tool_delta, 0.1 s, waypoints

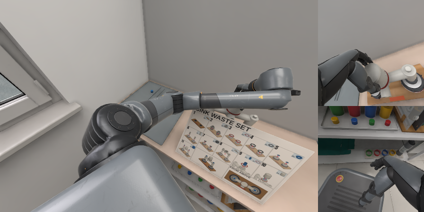R 152 987 -51, -52 85 8, 78 43 46, 96, tips 17 -13 122, 29 106 123, 6 107 125, -18 107 121. L 428 387 404, 1 100 0, -22 0 -97, 66, tips 17 -5 124, 27 -87 125, 6 -88 125, -13 -40 67. Base. Head 54 46. Camera 1465, 0 72 70, 100 0 0

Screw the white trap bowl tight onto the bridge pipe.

R500500499500500500500t500500500i500500500m500500500r500500500 L500500501500500508496t500497500i500502500m500500500r500500500 B500500500 E499500
